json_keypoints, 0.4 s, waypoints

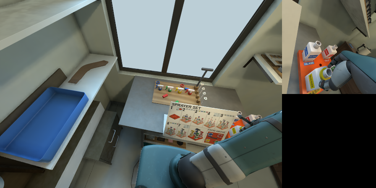R 393 -462 145, 0 -1 -100, 56 -83 1, 31, tips 15 15 125, 15 79 126, 7 43 73. Base. Camera 14 187 855, 60 11 -79, 19 -98 0
{"arm": {"points": [392.2, -460.9, 265.0, 378.3, -440.8, 144.7, 407.2, -483.1, 145.2], "thumb": [15.3, 14.9, 124.6], "index": [14.7, 78.9, 125.9], "middle": [6.6, 43.3, 72.5]}, "base": [0.0, 0.0, 0.000]}

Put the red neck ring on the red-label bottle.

{"arm": {"points": [394.0, -459.6, 280.8, 380.0, -439.4, 160.6, 409.1, -481.9, 161.1], "thumb": [15.3, 13.9, 124.6], "index": [14.7, 79.1, 125.9], "middle": [6.6, 43.3, 74.5]}}
